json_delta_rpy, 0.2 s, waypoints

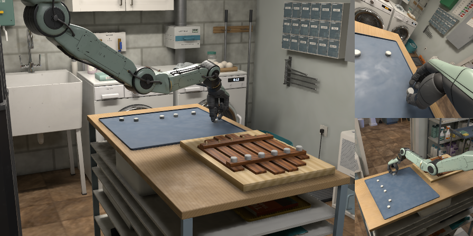R 793 325 32, 0 0 -100, 72 70 0, 25, tips 20 34 149, 30 78 150, 8 78 150, -13 48 80. Base. Camera 27 -1492 568, 30 92 -27, 95 -31 0

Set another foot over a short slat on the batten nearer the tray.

{"arm": {"position": {"x": 0.1, "y": 0.1, "z": -9.2}, "rotation": {"roll": 0.0, "pitch": -0.1, "yaw": 0.0}, "thumb": {"thumb_x": 0.0, "thumb_y": -0.4, "thumb_z": -0.1}, "index": {"index_x": 0.0, "index_y": 0.9, "index_z": 0.0}, "ring": {"ring_x": 0.0, "ring_y": -0.5, "ring_z": -0.4}}}
